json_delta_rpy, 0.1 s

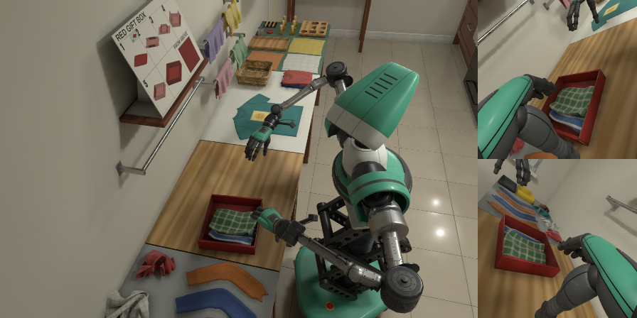R 414 -238 184, 26 38 -89, 51 73 46, 96, tips 15 -12 123, 21 106 124, 4 106 125, -13 107 122, -27 101 104. L 394 167 203, 16 -26 -95, -47 83 -30, 96, tips 15 13 123, 21 -106 124, 4 -107 125, -13 -107 121, -28 -105 102. Base. Camera 446 975 1303, 4 -73 -68, -100 0 -6

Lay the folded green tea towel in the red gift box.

{"done": true}
